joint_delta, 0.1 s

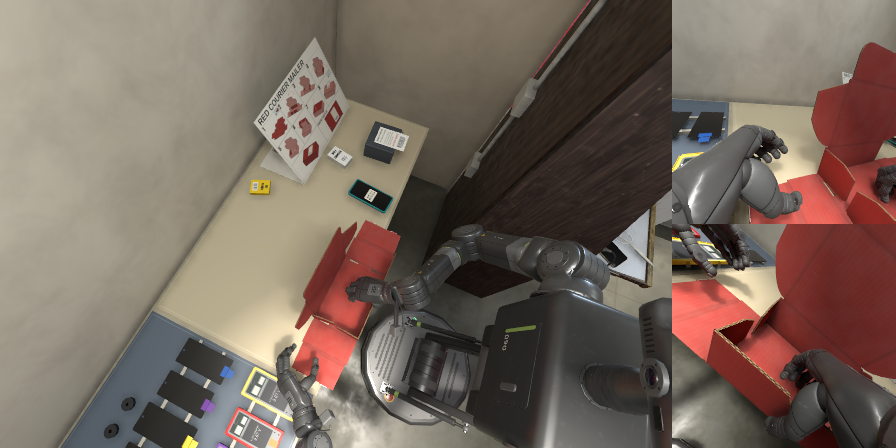R joints 23 23 -53 122 6 -89 53, 372 -49 876, 0 5 -100, 99 11 0, 58, tips 16 10 125, 21 79 125, 4 86 124, -12 81 122, -28 83 110. L joints 7 28 -4 101 75 -51 7, 473 168 930, 8 -79 -61, -98 6 -20, 57, tips 15 -11 124, 21 -83 125, 4 -83 125, -13 -83 121, -28 -85 109. Torso joints 363. Base. Camera 411 136 1873, 14 -36 -92, -91 -40 2

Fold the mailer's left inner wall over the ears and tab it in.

R500498502480521497494499t499503500i500506501m500500502r500500500l500501500 L426508548543549572242501t500500500i500500500m500500500r500500500l500500500 T499 B500500500
